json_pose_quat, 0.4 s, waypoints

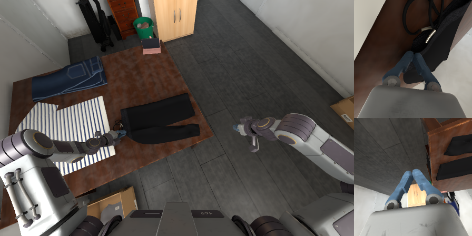R 383 -291 775, 32 12 -94, -33 94 0, 0. L 387 319 638, 54 -39 -74, 61 -43 67, 0. Base. Head 0 69. Camera 216 0 1324, 36 0 -93, 0 -100 0
{"right": {"position": [0.383, -0.291, 0.775], "rotation": [0.172, -0.167, 0.970, 0.030], "gripper": 0.000}, "left": {"position": [0.387, 0.319, 0.638], "rotation": [0.319, 0.831, 0.426, 0.160], "gripper": 0.000}, "base": [0.000, 0.000, 0.000], "head": [0.001, 1.200]}

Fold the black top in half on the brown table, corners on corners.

{"right": {"position": [0.384, -0.291, 0.775]}, "left": {"position": [0.387, 0.322, 0.644], "rotation": [0.317, 0.832, 0.428, 0.157]}, "head": [0.002, 1.200]}
